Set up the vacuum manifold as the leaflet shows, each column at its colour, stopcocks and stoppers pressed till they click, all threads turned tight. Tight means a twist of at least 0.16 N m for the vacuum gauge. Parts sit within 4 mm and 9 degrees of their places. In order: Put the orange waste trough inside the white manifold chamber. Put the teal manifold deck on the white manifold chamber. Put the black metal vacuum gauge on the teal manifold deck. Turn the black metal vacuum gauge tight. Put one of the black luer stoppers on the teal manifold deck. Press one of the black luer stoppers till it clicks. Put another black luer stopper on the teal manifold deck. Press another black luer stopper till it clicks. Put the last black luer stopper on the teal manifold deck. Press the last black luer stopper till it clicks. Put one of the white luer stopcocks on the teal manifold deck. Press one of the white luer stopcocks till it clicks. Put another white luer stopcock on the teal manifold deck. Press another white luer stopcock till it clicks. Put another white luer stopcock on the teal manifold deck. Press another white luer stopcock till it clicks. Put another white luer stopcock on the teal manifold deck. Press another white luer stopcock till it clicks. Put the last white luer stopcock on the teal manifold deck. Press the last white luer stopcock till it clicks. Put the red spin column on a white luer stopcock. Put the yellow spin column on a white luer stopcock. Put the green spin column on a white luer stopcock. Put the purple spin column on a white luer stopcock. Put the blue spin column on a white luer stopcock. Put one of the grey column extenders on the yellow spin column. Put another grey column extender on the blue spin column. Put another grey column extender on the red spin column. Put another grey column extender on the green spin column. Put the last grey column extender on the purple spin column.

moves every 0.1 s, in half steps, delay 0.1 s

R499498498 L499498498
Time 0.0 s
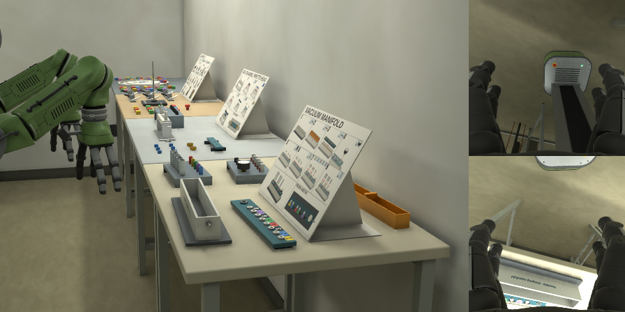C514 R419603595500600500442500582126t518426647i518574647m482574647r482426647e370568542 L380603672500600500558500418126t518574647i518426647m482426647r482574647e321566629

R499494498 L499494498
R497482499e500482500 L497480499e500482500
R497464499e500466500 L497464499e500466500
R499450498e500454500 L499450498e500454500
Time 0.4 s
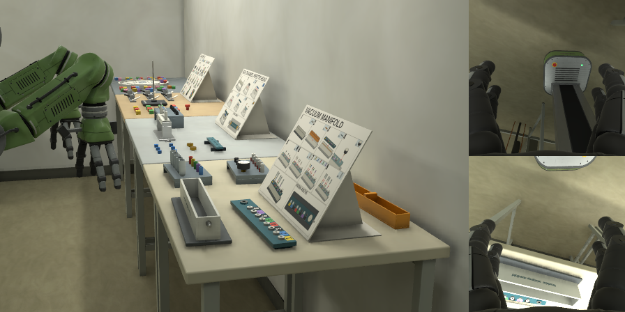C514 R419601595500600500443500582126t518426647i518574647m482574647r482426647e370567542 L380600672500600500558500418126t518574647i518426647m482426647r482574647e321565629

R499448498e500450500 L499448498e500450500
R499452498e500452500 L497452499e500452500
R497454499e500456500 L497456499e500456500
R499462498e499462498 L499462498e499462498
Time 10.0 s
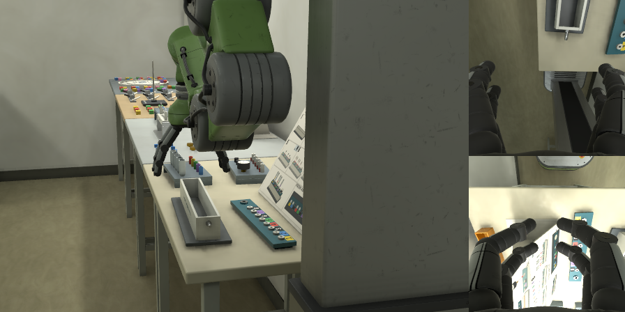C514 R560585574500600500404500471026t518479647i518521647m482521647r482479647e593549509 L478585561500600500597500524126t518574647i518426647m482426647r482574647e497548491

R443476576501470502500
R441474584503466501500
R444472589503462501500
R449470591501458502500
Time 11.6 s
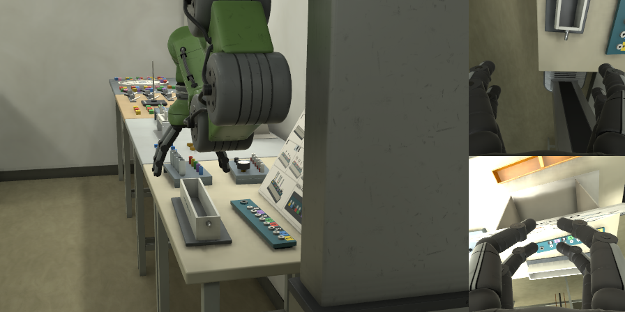C514 R569562641500600500509500400026t518479647i518521647m482521647r482479647e582518567 L478586561500600500597500524126t518574647i518426647m482426647r482574647e497548490

R562566510502480499500
R541590503502488499500
R529602501500492500500
R524604502500492500500
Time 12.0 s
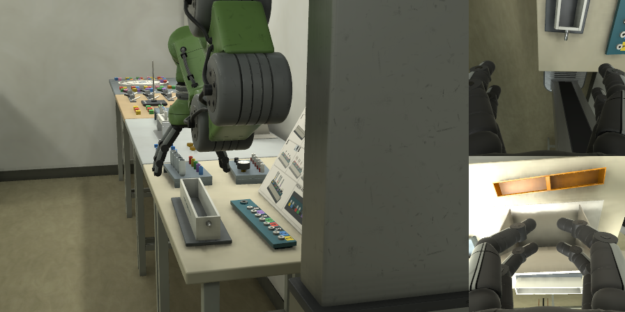C514 R582578643500600500523500403026t518479647i518521647m482521647r482479647e589526567 L478586561500600500597500524126t518574647i518426647m482426647r482574647e497548490

R523606500502492499500
R523606500502494499500
R521604499502494499500
R519596500503494501500
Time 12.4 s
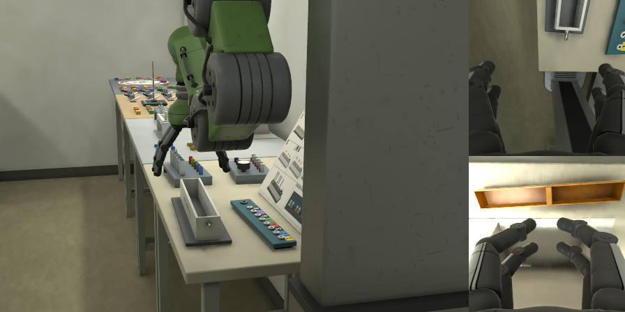C514 R587601644500600499528499404026t518479647i518521647m482521647r482479647e591538567 L478586561500600500597500524126t518574647i518426647m482426647r482574647e497548490

R516582500
R512564500502498499500
R506540499
R501524497
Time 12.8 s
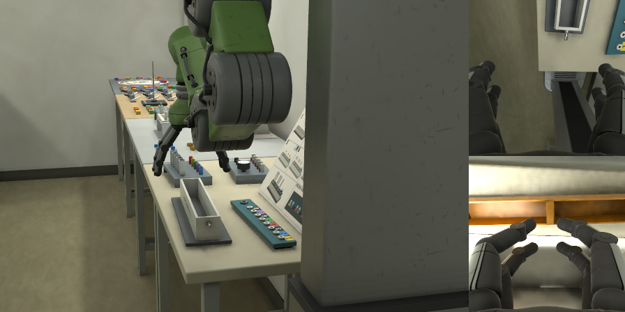C514 R590618644500600499531499405026t518479647i518521647m482521647r482479647e593545568 L478585561500600500597500524126t518574647i518426647m482426647r482574647e497548490

hold
hold
R500498496
hold
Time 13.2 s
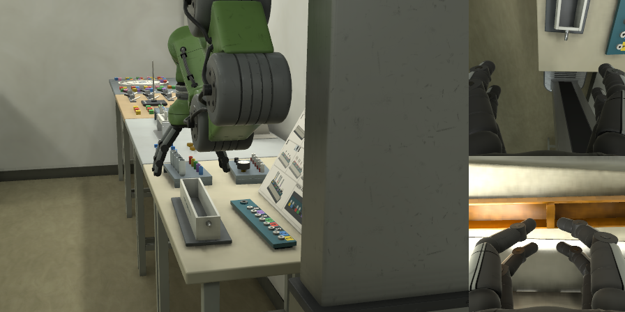C514 R590620644500600500531500405026t518479647i518521647m482521647r482479647e593546568 L478586561500600500597500524126t518574647i518426647m482426647r482574647e497548490

R501500497
R503508493
R506518490
R506522490
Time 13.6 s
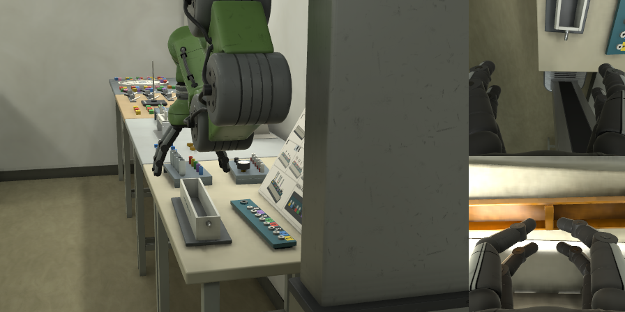C514 R591621644500600500531500405026t518479647i518521647m482521647r482479647e593546568 L478586561500600500597500524126t518574647i518426647m482426647r482574647e497548490

R501520495
R501516497
R501510497
R501504497
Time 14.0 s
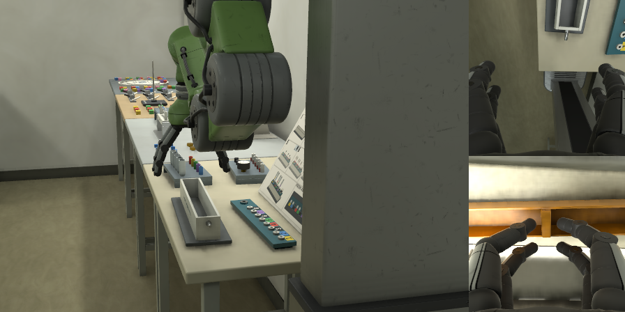C514 R591626643500600500531499405026t518479647i518521647m482521647r482479647e593548567 L478586561500600500597500524126t518574647i518426647m482426647r482574647e497548490

R499500498
hold
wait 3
R501496497
R500496496
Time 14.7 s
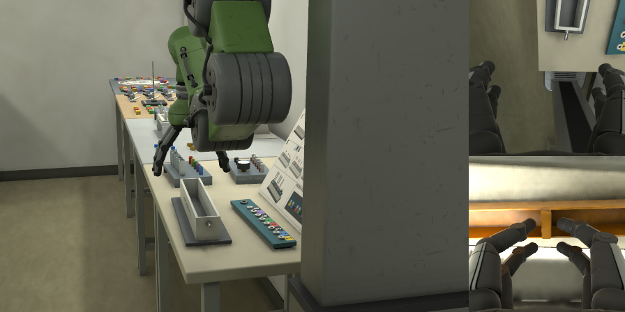C514 R591626643500600500531500405026t518479647i518521647m482521647r482479647e593548567 L478586561500600500597500524126t518574647i518426647m482426647r482574647e497548490

hold
hold
hold
Rt500505500i500495500m500495500r500505500
hold
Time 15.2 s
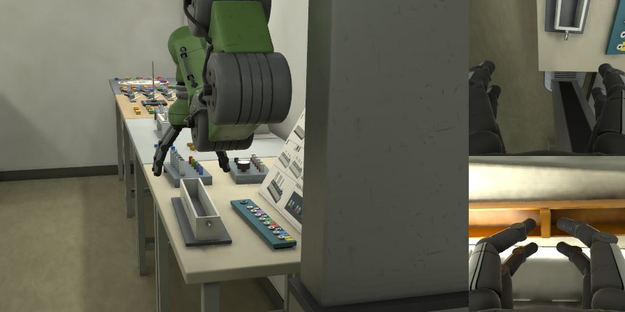C514 R591626643500600500531500405026t518479647i518521647m482521647r482479647e593548567 L478586561500600500597500524126t518574647i518426647m482426647r482574647e497548490

Rt500505500i500495500m500495500r500505500
Rt500505500i500495500m500495500r500505500
Rt500505500i500495500m500495500r500505500
Rt500505500i500495500m500495500r500505500
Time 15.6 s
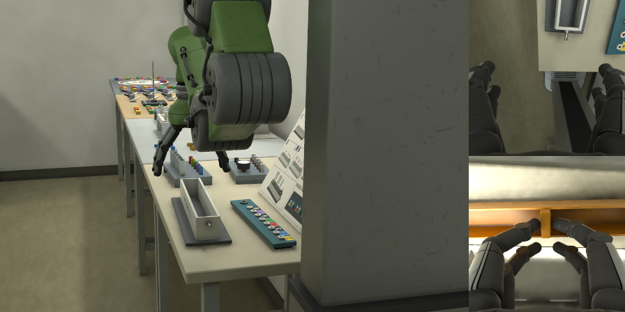C514 R591626643500600500531500405013t518486647i518515647m482515647r482485647e593548567 L478586561500600500597500524126t518574647i518426647m482426647r482574647e497548491

Rt500502499i500497499m500497499r500503499
Rt500509496i500486494m500487494r500513494
Rt500517491i500475486m500477487r500523487
Rt500521488i500470482m500473484r500527484
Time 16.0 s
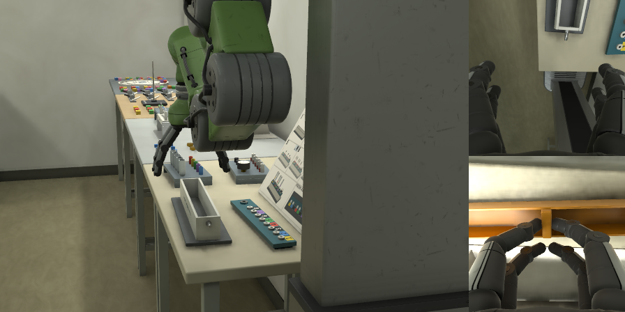C514 R591626643500600500531500405008t518488646i518512646m482507644r482493644e593548567 L478586561500600500597500524126t518574647i518426647m482426647r482574647e497548490

R501492497i500471483m500478486r500522486
R501486497t500521489i500470483m500477487r500523487
R501478497
R501472497
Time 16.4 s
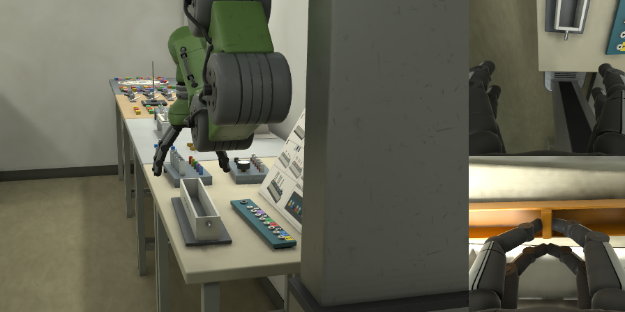C514 R591625643500600500531500405006t518490646i518511646m482505643r482495643e594548567 L478586561500600500597500524126t518574647i518426647m482426647r482574647e497548490

R496454498
R490438499
R486420499
R481402500e493456504 Le499502503
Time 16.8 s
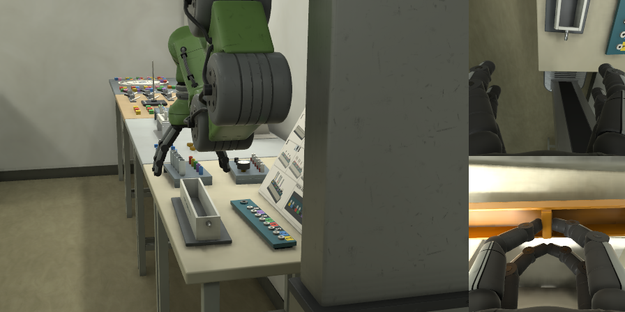C514 R590614643500600500531500405006t518490646i518511646m482505643r482495643e593546566 L478586561500600500597500524126t518574647i518426647m482426647r482574647e497548490

R478392499
R477388500
R476390498
R477388500
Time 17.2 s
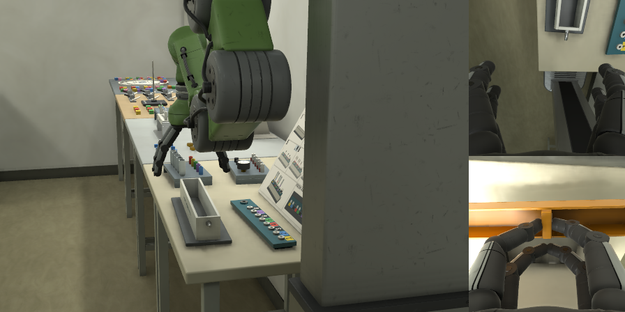C514 R586591643500600500531500405006t518490646i518511646m482505643r482495643e591537566 L478586561500600500597500524126t518574647i518426647m482426647r482574647e497549491

R476390498
R474388499
R468390498
R460392496
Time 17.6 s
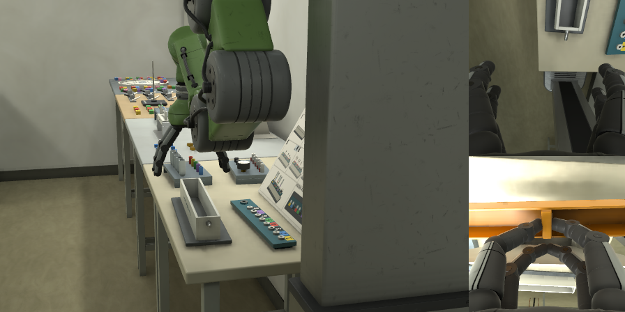C514 R580568644500600500531500405006t518490646i518511646m482505643r482495643e589524568 L478586561500600500597500524126t518574647i518426647m482426647r482574647e497549491

R442410493e471450515
R421440489e461476512
R406474479e454492502
R401498466e454504485
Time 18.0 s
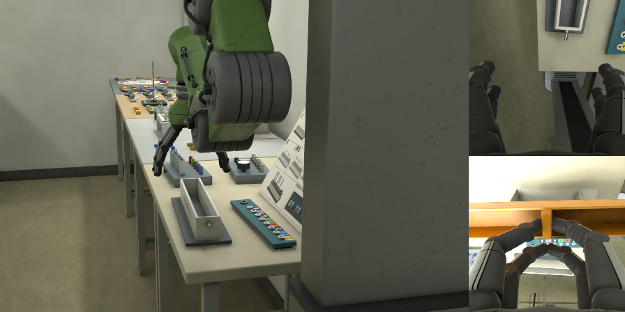C514 R566552642500600500531500405006t518490646i518511646m482505643r482495643e583514570 L478585561500600500597500524126t518574647i518426647m482426647r482574647e497549491

R410526454e460524472
R423550446
R437564437
R449568430e485560448
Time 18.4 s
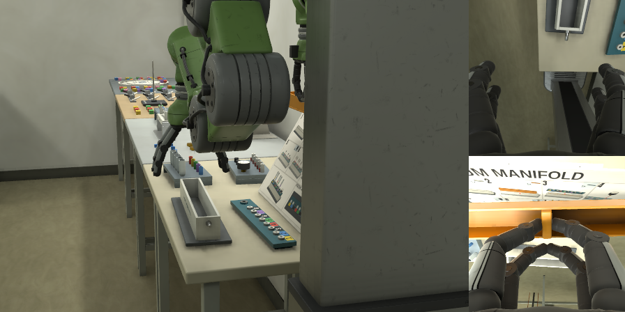C514 R547560632501600500531500405006t518490646i518511646m482505643r482495643e574518564 L478586561500600500597500524126t518574647i518426647m482426647r482574647e497549491

R459566424e493554441
R467564417
R476562412
R482560408
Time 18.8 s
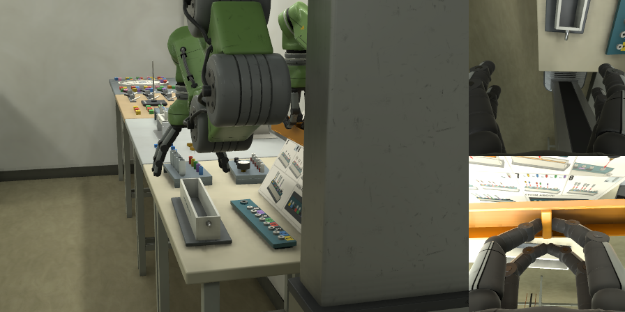C514 R539574616500600500531500405006t518490646i518511646m482505643r482495643e572532551 L478586561500600500597500524126t518574647i518426647m482426647r482574647e497549491

R491556410
R495550414
R499540428
R503530447
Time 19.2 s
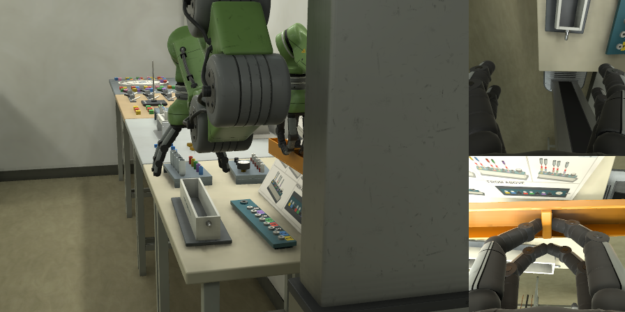C514 R537586597500600501531500405006t518490646i518511646m482505643r482495643e576544536 L478586561500600500597500524126t518574647i518426647m482426647r482574647e497549491

R502518468
R502506487
hold
R502498499
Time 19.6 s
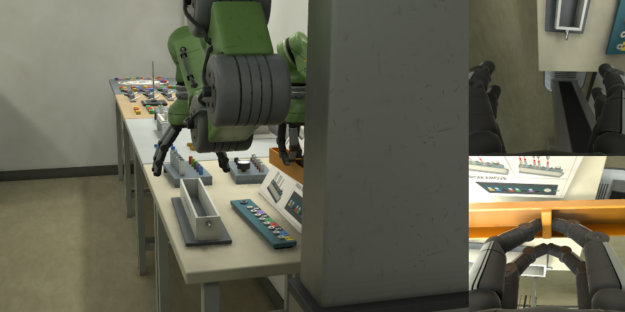C514 R537589592500600500531500405006t518490646i518511646m482505643r482495643e578548530 L478586561500600500597500524126t518574647i518426647m482426647r482574647e497549491

hold
B500501498
B498506493
B496514485
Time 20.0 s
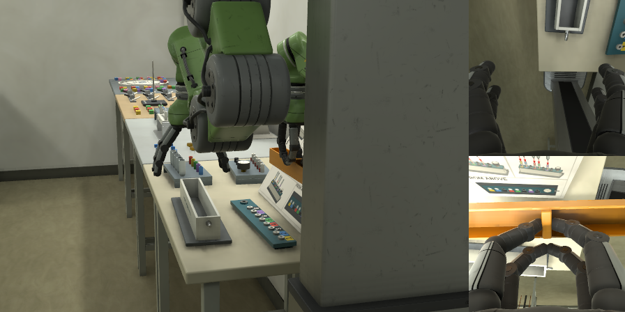C514 R537589592500600500531500405006t518490646i518511646m482505643r482495643e578547530 L478586561500600500597500523126t518574647i518426647m482426647r482574647e497549491

B495522476
B494529467
B492535460
B491541454
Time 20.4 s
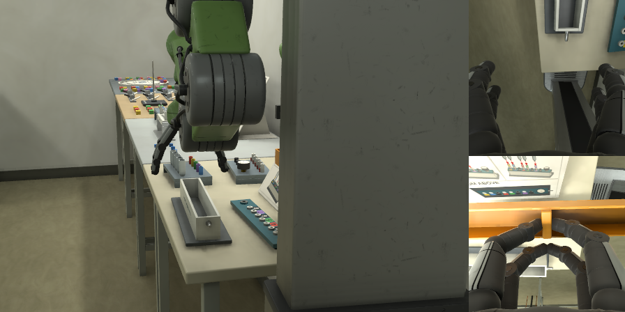C514 R538589588500600500523500403006t518490646i518511646m482505643r482495643e574547524 L477585562500600500599500516126t518574647i518426647m482426647r482574647e490549491

B490547448
B489552442
B489556437
B489559433
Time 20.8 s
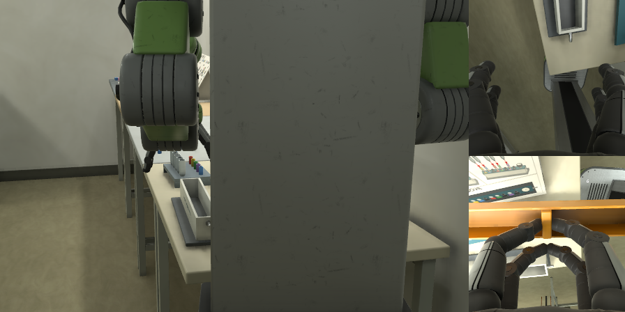C514 R537589580500600500507500400006t518490646i518511646m482505643r482495643e563547512 L472585565500600500600500499126t518574647i518426647m482426647r482574647e475549492

B488562430
B488563429
B488564428
B488564428
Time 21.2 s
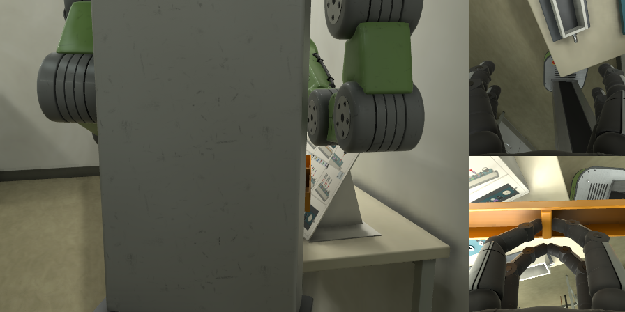C514 R534589570500600500486500401006t518490646i518511646m482505643r482495643e546547499 L468586569500600500598500478126t518574647i518426647m482426647r482574647e456549497

B488563429
B488561432
B488558435
B489554439
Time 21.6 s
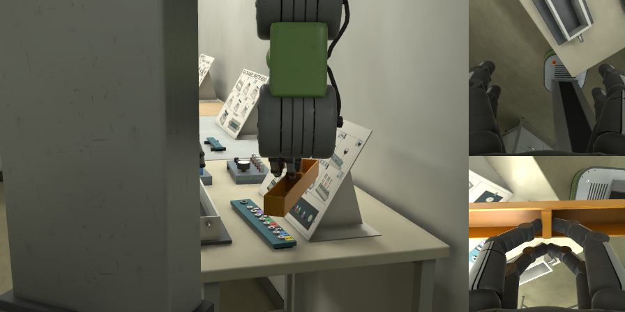C514 R529589562500600500465500406006t518490646i518511646m482505643r482495643e526547489 L464586575500600500591500458126t518574647i518426647m482426647r482574647e438549507

B490550443
B491545449
B492539455
B493533462
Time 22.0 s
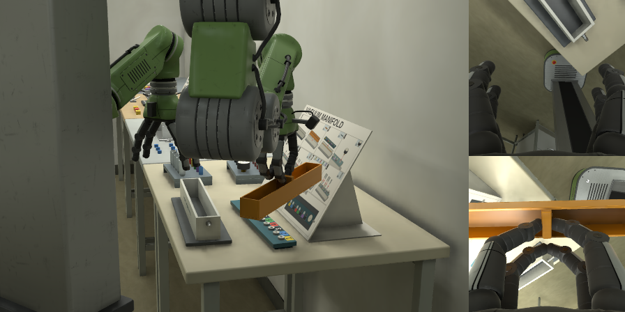C514 R524589556500600499450500413006t518490646i518511646m482505643r482495643e508547484 L462586579500600500583500444126t518574647i518426647m482426647r482574647e424549517

B494526470
B495519479
B497512487
B499505494
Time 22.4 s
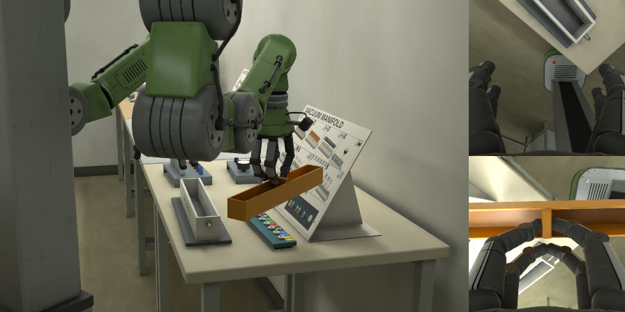C514 R522589554500600499443500418006t518490646i518511646m482505643r482495643e499547483 L462586582500600500578500437126t518574647i518426647m482426647r482574647e418549524

B500503497
B501506495
B501512491
B502517488
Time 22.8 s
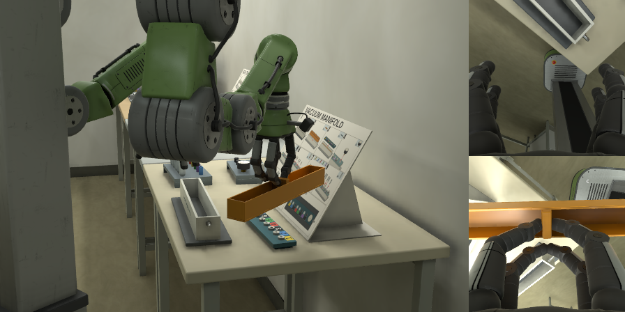C514 R522589553500600500442500419006t518490646i518511646m482505643r482495643e497547484 L463585582500600500577500436126t518574647i518426647m482426647r482574647e417549525

B503523484
B504527481
B504531477
B504535474
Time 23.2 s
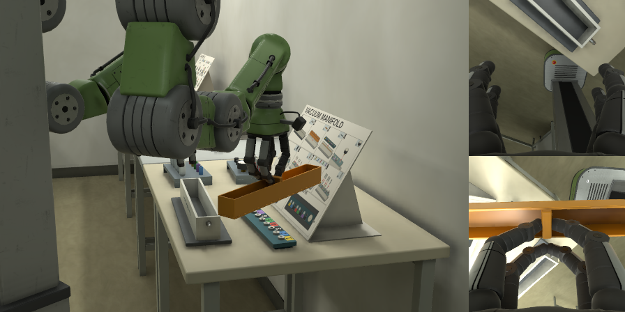C514 R519589557500600500438500422006t518490646i518511646m482505643r482495643e491547488 L461585589500600500574500432126t518574647i518426647m482426647r482574647e413549533

B505540471
B507543468
B507547465
B507550463
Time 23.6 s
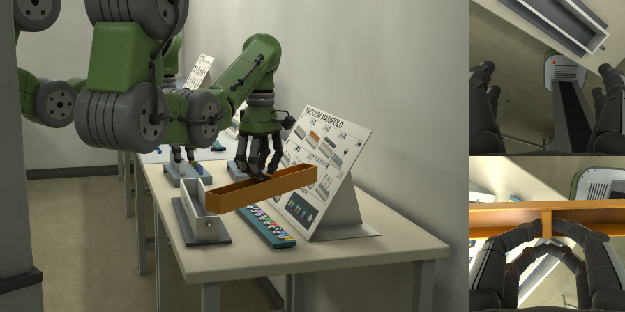C514 R515589561500600500431500428006t518490646i518511646m482505643r482495643e481547495 L460585599500600500567500426126t518574647i518426647m482426647r482574647e408549547

B508553461
B509556459
B509559457
B510561456
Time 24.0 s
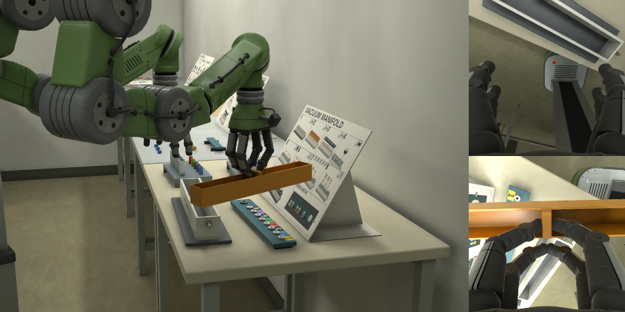C514 R510589570500600500423500436006t518490646i518511646m482505643r482495643e469547507 L460585613500600500558500418126t518574647i518426647m482426647r482574647e402549568

B510562454
B510563453
B510564452
B510565453
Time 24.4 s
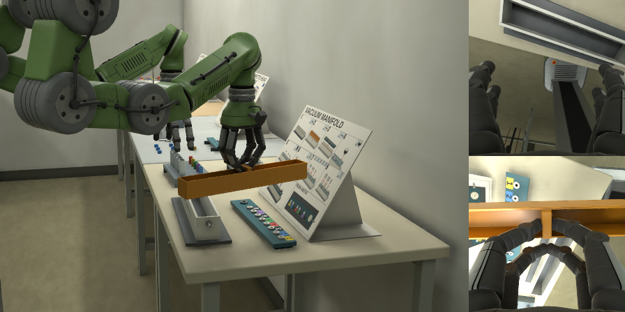C514 R505589580500600500415500448006t518490646i518511646m482505643r482495643e456547523 L462586630500600500546500411126t518574647i518426647m482426647r482574647e398549592

B510565452
B511565452
B511565452
B510564453
